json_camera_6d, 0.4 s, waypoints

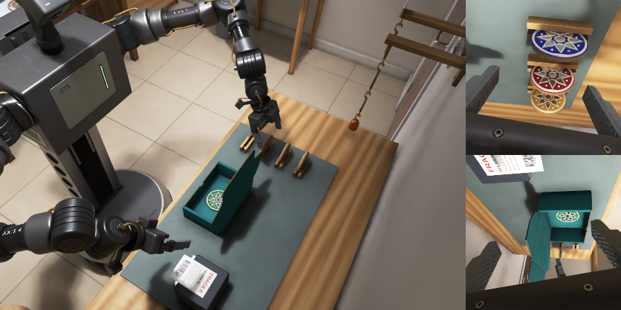R -168 208 915, 45 18 87, -84 -25 49, 110. L 131 -70 1260, 27 72 64, 62 -64 46, 102. Base. Camera 1090, 3 -60 -80
{"right": {"position": [-0.168, 0.208, 0.915], "rotation": [-0.306, 0.951, -0.037, -0.837, -0.250, 0.487], "gripper": 0.110}, "left": {"position": [0.131, -0.070, 1.260], "rotation": [-0.737, -0.267, 0.620, 0.618, -0.639, 0.459], "gripper": 0.102}, "base": [0.000, 0.000, 0.000]}

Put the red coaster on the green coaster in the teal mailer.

{"right": {"position": [-0.168, 0.208, 0.915], "rotation": [-0.306, 0.951, -0.036, -0.837, -0.250, 0.487], "gripper": 0.110}, "left": {"position": [0.166, -0.068, 1.267], "rotation": [-0.733, -0.202, 0.650, 0.595, -0.654, 0.468], "gripper": 0.102}, "base": [0.000, 0.000, 0.000]}
